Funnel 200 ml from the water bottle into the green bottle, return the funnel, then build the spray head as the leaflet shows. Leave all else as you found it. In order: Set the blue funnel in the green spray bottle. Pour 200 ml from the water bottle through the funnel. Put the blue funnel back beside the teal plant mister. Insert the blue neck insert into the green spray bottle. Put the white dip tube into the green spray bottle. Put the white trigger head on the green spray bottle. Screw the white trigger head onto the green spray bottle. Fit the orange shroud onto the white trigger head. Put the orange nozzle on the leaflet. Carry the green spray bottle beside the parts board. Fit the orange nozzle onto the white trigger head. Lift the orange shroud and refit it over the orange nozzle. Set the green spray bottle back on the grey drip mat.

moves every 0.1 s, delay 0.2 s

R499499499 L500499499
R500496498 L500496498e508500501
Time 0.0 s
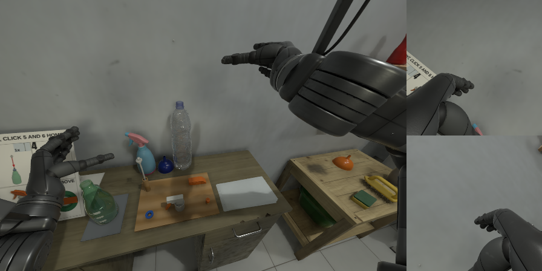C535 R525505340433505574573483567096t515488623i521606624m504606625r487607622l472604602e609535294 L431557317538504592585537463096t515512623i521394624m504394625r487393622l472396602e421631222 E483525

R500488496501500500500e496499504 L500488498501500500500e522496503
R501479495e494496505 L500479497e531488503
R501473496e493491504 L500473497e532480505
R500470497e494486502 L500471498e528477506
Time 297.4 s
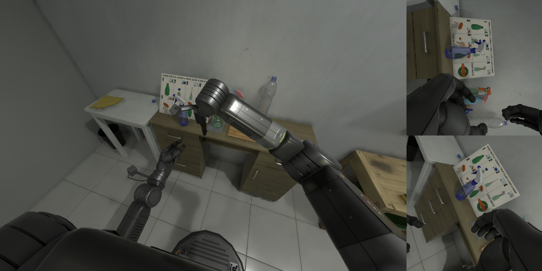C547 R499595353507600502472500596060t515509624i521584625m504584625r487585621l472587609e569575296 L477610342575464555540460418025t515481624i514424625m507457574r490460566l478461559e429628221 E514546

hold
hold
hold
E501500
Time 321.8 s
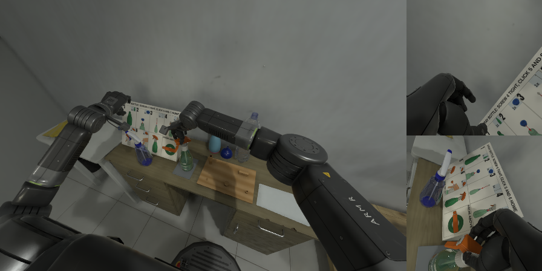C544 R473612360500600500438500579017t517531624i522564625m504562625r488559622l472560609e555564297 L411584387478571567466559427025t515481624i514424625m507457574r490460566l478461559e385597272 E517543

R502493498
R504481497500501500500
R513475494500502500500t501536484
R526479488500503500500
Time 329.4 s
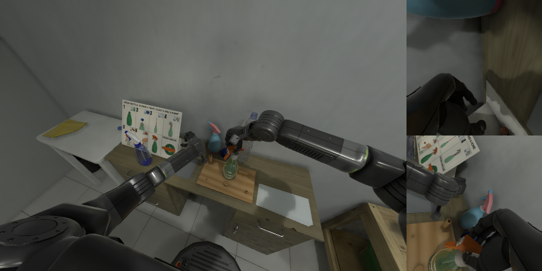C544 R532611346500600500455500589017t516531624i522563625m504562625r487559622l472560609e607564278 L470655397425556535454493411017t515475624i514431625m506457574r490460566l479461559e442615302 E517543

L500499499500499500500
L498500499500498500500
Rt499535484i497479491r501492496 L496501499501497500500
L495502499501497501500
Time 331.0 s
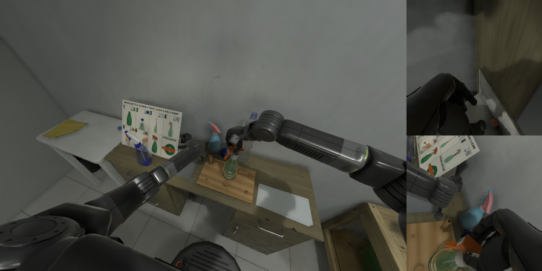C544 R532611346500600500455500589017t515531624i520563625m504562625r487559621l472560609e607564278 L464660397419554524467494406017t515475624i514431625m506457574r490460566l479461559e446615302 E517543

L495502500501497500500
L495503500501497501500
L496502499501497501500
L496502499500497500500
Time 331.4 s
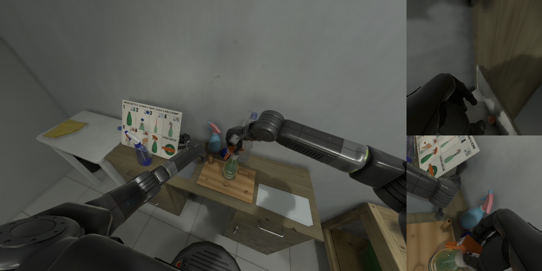C544 R532611346500600500455500589017t515531624i520563625m504562625r487559621l472560609e607564278 L461661397418553520473495404017t515475624i514431625m506457574r490460566l479461559e448614303 E517543

L495502499500497500500
L495502500501496500500
L495502500501496501500
L495502500500497501500
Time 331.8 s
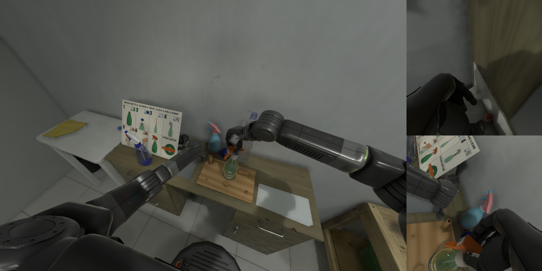C544 R532611346500600500455500589017t515531624i520563625m504562625r487559621l472560609e607564278 L459663397417553517478495403017t515475624i514431625m506457574r490460566l479461559e450614304 E517543

L495502499500497501500
Rt499535484r501494498 L495502499501497500500
L495502499501497500500
hold
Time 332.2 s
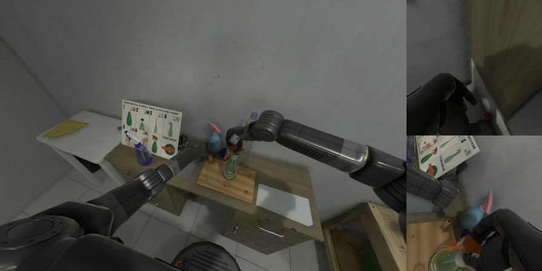C544 R532611346500600500455500589017t515531624i520563625m504562625r487559621l472560609e607564278 L457664397415552513482495402017t515475624i514431625m506457574r490460566l479461559e452613304 E517543

L499500499500499500500
hold
hold
hold
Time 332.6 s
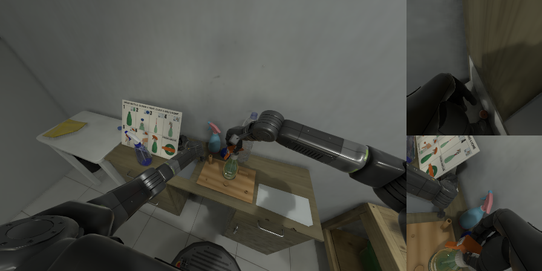C544 R532611346500600500455500589017t515531624i520563625m504562625r488559621l472560609e607564278 L456665397415552511484496401017t515475624i514431625m506457574r490460566l479461559e452612305 E517543

L498499500
L496501500
L495502500500501500500
L495502500
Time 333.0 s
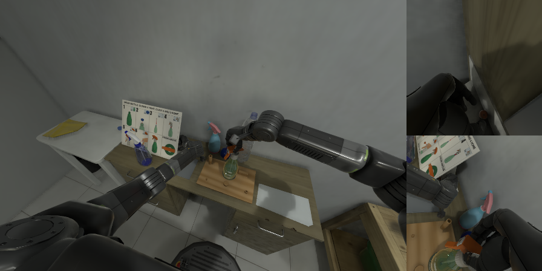C544 R532611346500600500455500589017t515531624i520563625m504562625r488559621l472560609e607564278 L456665397415552511484496401017t515475624i514431625m506457574r490460566l479461559e452612305 E517543

L494502500500501500500
L494502499500501500500
L495502499
L497501499500501500500
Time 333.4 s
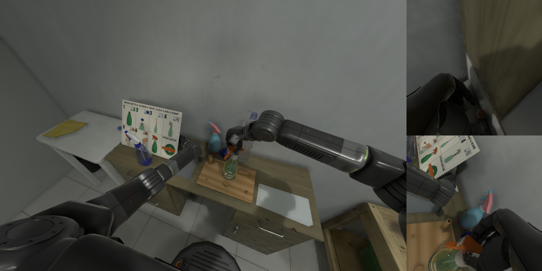C544 R532611346500600500455500589017t515531624i520563625m504562625r488559621l472560609e607564278 L453666398415552513483495402017t515475624i514431625m506457574r490460566l479461559e450613305 E517543

hold
hold
L500499499
hold
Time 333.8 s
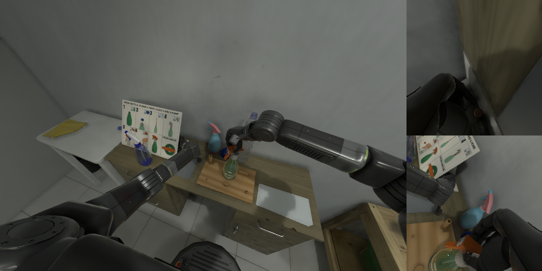C544 R532611346500600500455500589017t515531624i520563625m504562625r488559621l472560609e607564278 L453667398415552513482495402017t515475624i514431625m506457574r490460566l479461559e450613304 E517543

Lt500497500i499502499
Lt500495500i499503499
Lt500495500
Lt500496500i498501500
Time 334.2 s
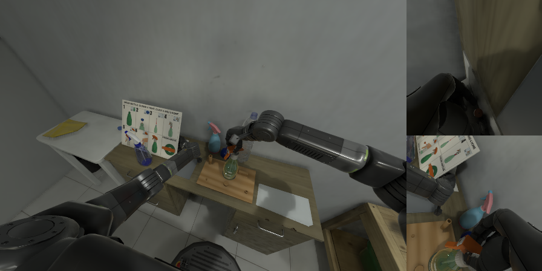C544 R532611346500600500455500589017t515531624i520563625m504562625r488559621l472560609e607564278 L453667398415552513482495402013t515473624i515432624m506457574r490460566l479461559e450613304 E517543

Lt500496500i498501500
hold
Lt500496500i498502500
Lt500496500
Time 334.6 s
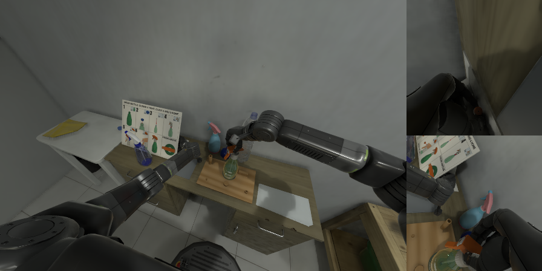C544 R532611346500600500455500589017t515531624i520563625m504562625r488559621l472560609e607564278 L453667398415552513482495402008t515468624i515433625m506457574r490460566l479461559e450613304 E517543

hold
Lt500496500i499503500
hold
Lt500496500i500504500
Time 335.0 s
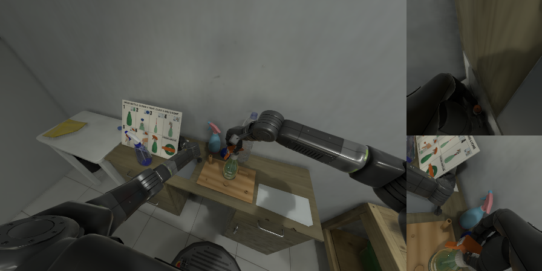C544 R532611346500600500455500589017t515531624i520563625m504562625r488559621l472560609e607564278 L453667398415552513482495402004t515464624i515434625m506457574r490460566l479461559e450613304 E517543

Lt500498499i500503499
Lt501494498i501506498m500500497r500500497l500500498
Ll501500497
Lt500493498i501507499m500500497r500500497
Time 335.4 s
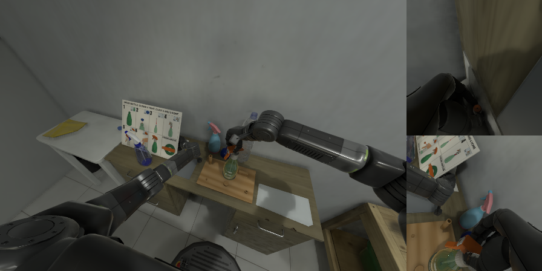C544 R532611346500600500455500589017t515531624i520563625m504562625r488559621l472560609e607564278 L453667398415552513482495402002t515463624i515435625m506457573r490460565l479461559e450613304 E517543

Lm500500497r500500497l501499497
Lm500500497r500500497
Lt501494498i501507498m500500497r500500497l500500498
Ll500500498
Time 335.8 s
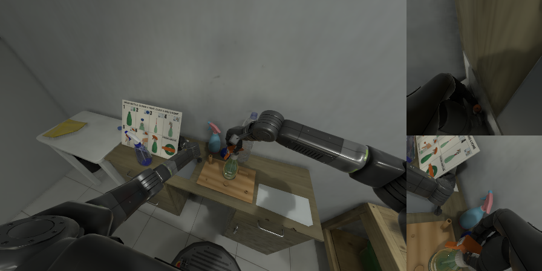C544 R532611346500600500455500589017t515531624i520563625m504562625r488559621l472560609e607564278 L453667398415552513482495402001t515462624i515436626m507457570r490460562l479460555e450613304 E517543

Lt500497499i500503499l500500499
Lt499500500i500499500m500500502r500500501l500500501
Lt500501500i500499500m500500502
Lt500502500i500498500
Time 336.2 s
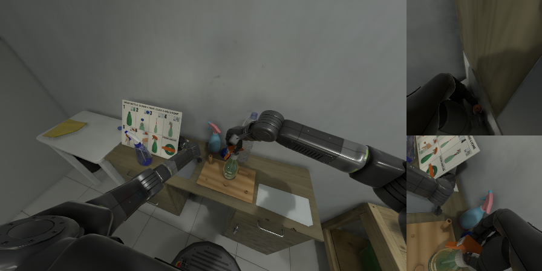C544 R532611346500600500455500589017t515531624i520563625m504562625r488559621l472560609e607564278 L453667398415552513482495402002t515463624i515435625m507457568r490460560l479460554e450613304 E517543

Lt500502500i500498500
Lt500503500i500497500
Lt500509500i500496500m500500502r500500502l500500502
Li500499500r500499503l500500503
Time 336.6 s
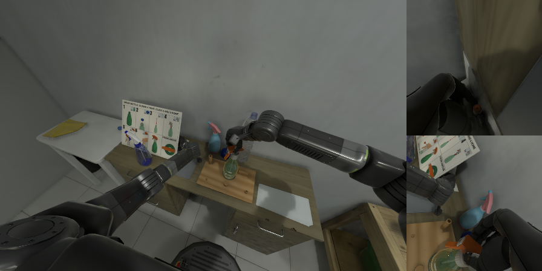C544 R532611346500600500455500589017t515531624i520563625m504562625r488559621l472560609e607564278 L453667398415552513482495402006t515465624i515432626m507457569r490460561l479460555e450613304 E517543

Li500501500m500500502r500499503
Lt500503500m499500502r500500502
Lm499500502r500500502l500500502
Lm500500502
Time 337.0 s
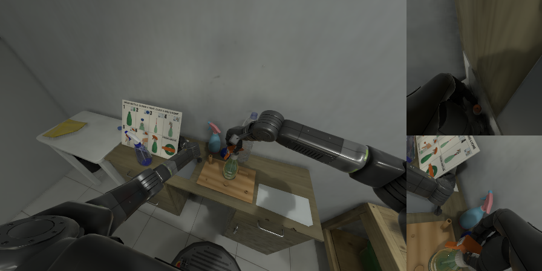C544 R532611346500600500455500589017t515531624i520563625m504562625r488559621l472560609e607564278 L453667398415552513482495402014t515473624i515431626m507457572r490460564l478460558e450613304 E517543

hold
hold
L501499500501499500500
L502499502501497500500
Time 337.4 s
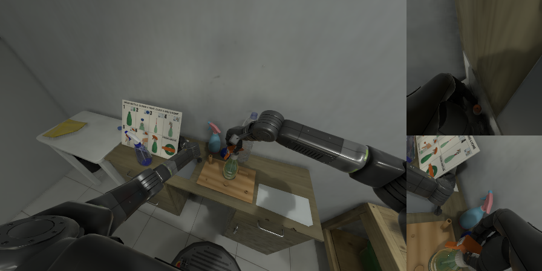C544 R532611346500600500455500589017t515531624i520563625m504562625r488559621l472560609e607564278 L453667398415552513482495402015t515474624i515432626m507457574r490460566l478460559e450613304 E517543

L503499503500496500500
L504498503500496500500
L503498501500497500500
hold
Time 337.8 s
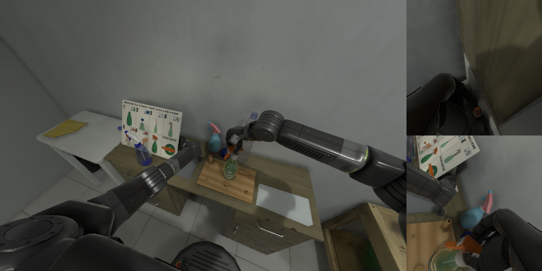C544 R532611346500600500455500589017t515531624i520563625m504562625r488559621l472560609e607564278 L453667399415552510486496401014t515474624i515432625m507457574r490460566l478460559e453611306 E517543

hold
L499499499i500501500
Lt500495500i500505500
hold
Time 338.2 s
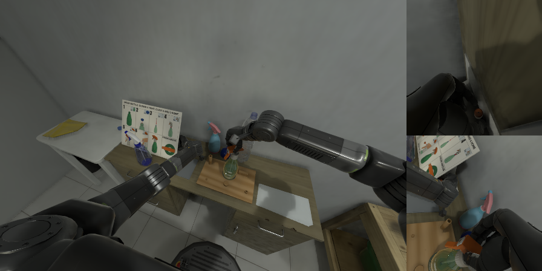C544 R532611346500600500455500589017t515531624i520563625m504562625r488559621l472560609e607564278 L454667399415552508488496401015t515474624i515432626m507457574r490460566l478460559e456610307 E517543

Li500506500
Lt500496500i500506500
Li500506500
Lt500496500i501506500
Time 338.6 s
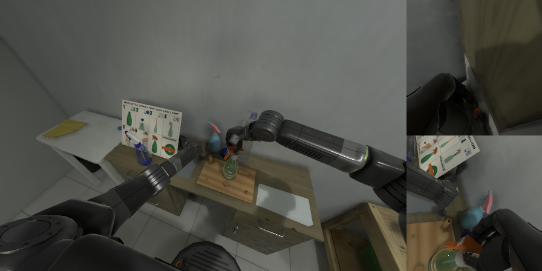C544 R532611346500600500455500589017t515531624i520563625m504562625r488559621l472560609e607564278 L454667399415552508488496401006t515469624i515439626m507457574r490460566l478460559e456610307 E517543

Lt501498500i501504499
Lt501494498i501508497m500500498r500500499l501500499
Lt501491497i502510496m500500497r500500497l501500497
Li501508497m500500497
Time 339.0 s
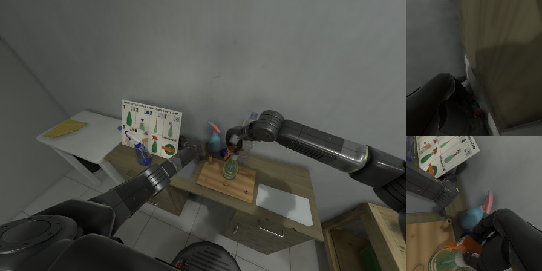C544 R532611346500600500455500589017t515531624i520563625m504562625r488559621l472560609e607564278 L454667399415552508488496401004t515468625i516441626m507457573r490460565l478460559e456610307 E517543

Lt500492498i501506498m500500497r500500497l501500497
Lt500494499i501505499m500500497r500500497l500500498
Lm500500497
Lm500499498r499499498l500499499
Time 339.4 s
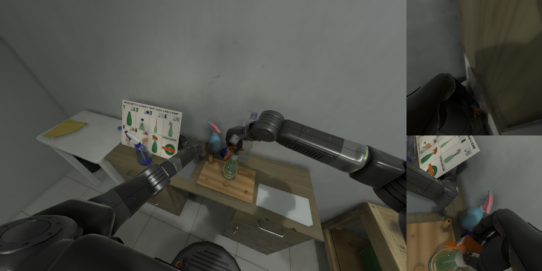C544 R532611346500600500455500589017t515531624i520563625m504562625r488559621l472560609e607564278 L454667399415552508488496401004t515468624i516441626m507457569r491460561l479460555e456610307 E517543

hold
L500498499
L502497499
L503495499
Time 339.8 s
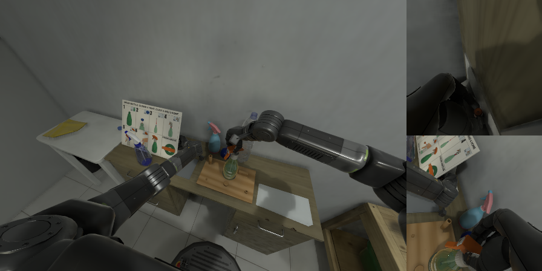C544 R532611346500600500455500589017t515531624i520563625m504562625r488559621l472560609e607564278 L454667399415552508488496401004t515468625i516441626m507456567r490459560l479459554e456610307 E517543

L506493499
Rt500534485i501480493 L507492498
L508493498
L506494498
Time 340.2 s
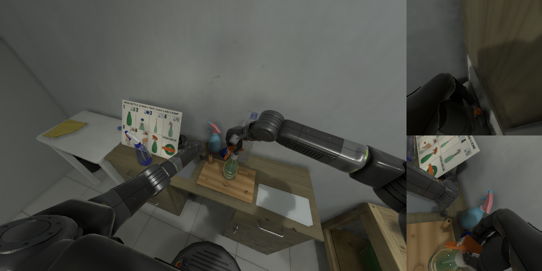C544 R532611346500600500455500589017t515531624i521563625m504562625r488560622l472560609e607564278 L456665399415552508488496401004t515468625i516441626m507456567r490459560l479459554e456610307 E517543

Ri498483494r500493497 L504496499
hold
hold
L500498499
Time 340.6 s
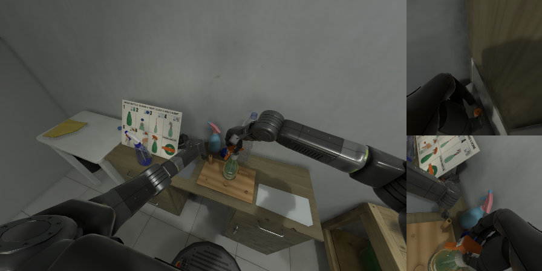C544 R532611346500600500455500589017t515530624i522563625m505562625r487560622l472560609e607564278 L458664399415552508488496401004t515468625i516441626m507456567r490459560l479459554e457609307 E517543

L502495498500503500500
L503492497500507501500
L504491496499510501500
Ri499482493 L505490497499511501500
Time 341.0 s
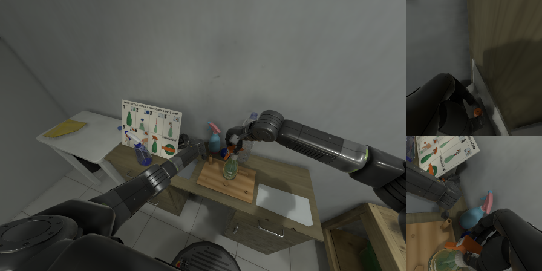C544 R532611346500600500455500589017t515530624i522563625m505562625r487560622l472560609e607564278 L458663399415552511485496401004t515468625i516441626m507456567r490459560l479459554e456610307 E517543

L508488497499512500500e477505495
L512487496499513499500
L519484494498513497500t501494498
L526481492497512495500
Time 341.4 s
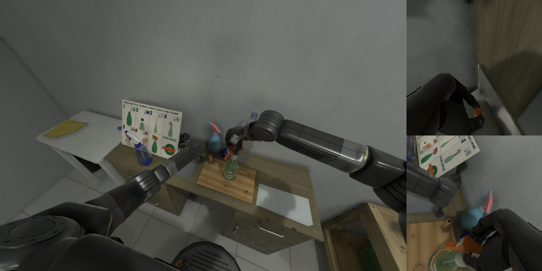C544 R532611346500600500455500589017t515530624i522563625m505562625r487560622l472560609e607564278 L462659398418552525467494406004t515468625i516441626m507456567r490459560l479459554e445614303 E517543

L527471491496509492500
L524464489495505489500
L524456488495502485500
L525457486495502482500t501493499i501507498
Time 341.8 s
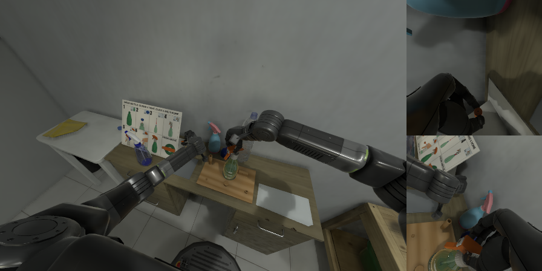C544 R532611346500600500455500589017t515530624i522563625m505562625r487560622l472560609e607564278 L473649395428561533454494411004t515467624i516441626m507456567r490459560l479459554e441615302 E517543

L529469486498503476500t501492498i501508497m500500499r500499499l500500499
L530487487500504470500t501491498i501509497m500500498r500499498l500500498
L531498487502504466500t500490497i501510497m500500497r500499498
Rt501535484 L530502487503504465500t500491497i501509497r500499498l500499498
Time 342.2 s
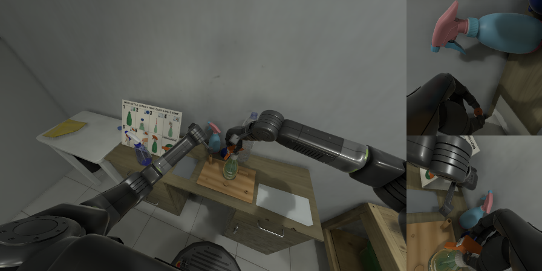C544 R532611346500600500455500589017t515530624i522563625m505562625r487560622l472560609e607564278 L485638390454582533450506414004t516467625i516441626m507456567r490458559l478459553e440616300 E517543

L528502485503503463500t500492498i501508498m500500498
L524499483503501463500t501491497i502509497
L521495481502500463500t501490497i502510497
L518494479502500464500t501489497i502511496r500499499
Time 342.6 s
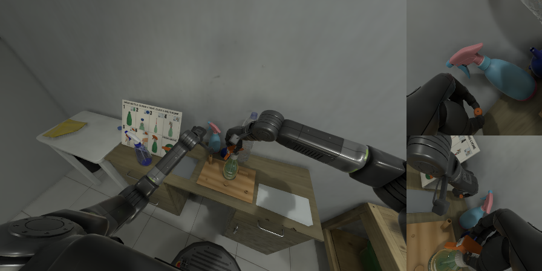C544 R532611346500600500455500589017t515530624i522563625m505562625r487560622l472560609e607564278 L498639384500593538457534416004t515467624i516441626m507455564r490457557l478458552e437623289 E517543

L514492477501500463500t501491498i501510497m500499499
L511490476500499463500t501490497
L508488475499499463500t501489497i502511497
L507487473499500463500l500500499
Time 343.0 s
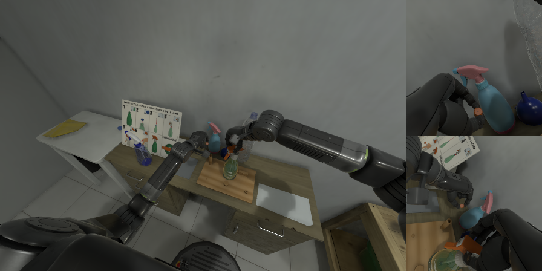C544 R533611346500600500455500589017t515530624i522563625m505562625r487560622l472560609e607564278 L506635376546580539480552417004t516467624i516441626m507455563r490457556l478458551e436630275 E517543

L505486472499500463500
L503486471497500464500
L502486470496501463500
Rt502535485i498482493r501493497 L502486470496502463500
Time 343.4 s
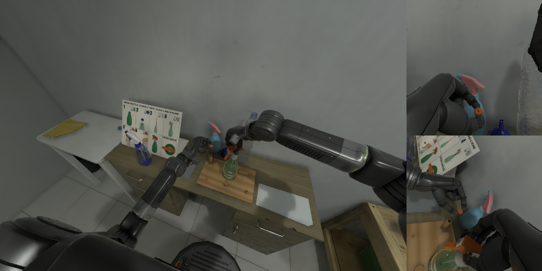C544 R533611346500600500455500589017t515530624i522563625m505562625r487560622l472560609e607564278 L510629365579548538509552415004t516467624i517441626m507454563r490457556l478458551e432632261 E517543

L501487470496503464500
L501487471495503465500
L501488474495503466500
L501490476495503468500e493498497
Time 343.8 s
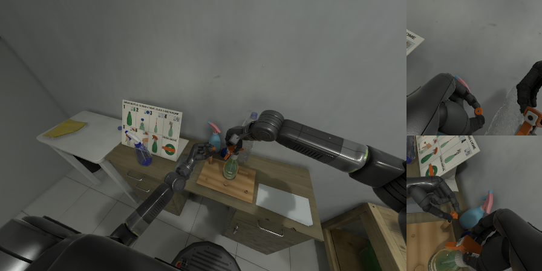C544 R533611346500600500455500589017t515530625i522563625m505562625r487560621l472560609e607564278 L511622353594505533529537412004t516467624i517441626m507454563r490457556l478458551e425631256 E517543

L501491479496504472500e498499498
L501492481496503475500t501493498i500508497e501500497
L502492483497503478500t500495499i499506498m500501502r500501501l501500502e504501498
L504493486497503481500m500501503r500501502l501501503e507502498
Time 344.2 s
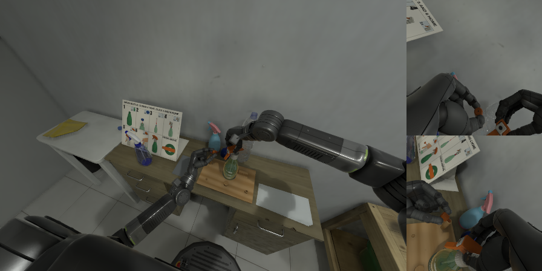C544 R533611346500600500455500589017t515530625i522563625m505562625r487560621l472560609e607564278 L511617344590469530537517409004t516467624i517441626m507454563r490457556l478458551e423631254 E517543

L511494492498502485500m500501503r500501503e514504501
L517496498498501489500m500501503
L518497502499501494500
L515499503
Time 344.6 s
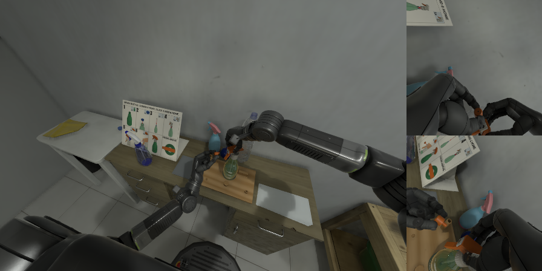C544 R533611347500600500455500589017t515530625i522563625m505562625r487560621l472560609e607565278 L514614341582451530537505407004t516468625i516441626m507456566r490458559l478459553e428632255 E517543

L509499502
hold
hold
hold
